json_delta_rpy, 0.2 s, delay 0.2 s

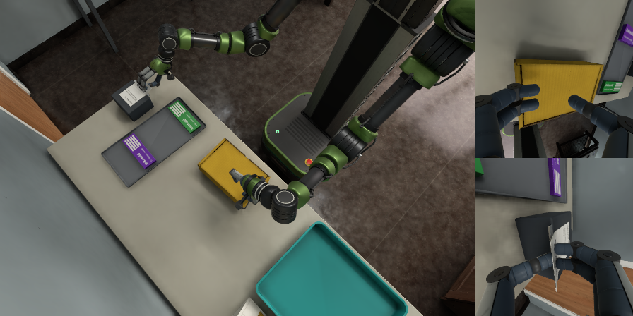R 690 -498 877, 90 3 -43, 43 2 90, 0, tips 0 -5 127, 12 8 131, -12 8 130. L 679 81 932, 7 -41 -91, 7 -91 41, 39, tips 0 29 129, 12 -28 131, -12 -28 131. Base. Camera 865 247 1943, -23 -23 -94, -74 67 2

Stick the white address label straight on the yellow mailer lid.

{"right": {"position": {"x": -11.7, "y": 0.1, "z": 22.7}, "rotation": {"roll": 0.4, "pitch": -2.7, "yaw": 0.0}, "thumb": {"thumb_x": 0.0, "thumb_y": 1.0, "thumb_z": -1.9}}, "left": {"position": {"x": -0.5, "y": -0.2, "z": 0.4}}, "base": {"forward": 0.0, "left": 0.0, "turn_left": -0.1}}
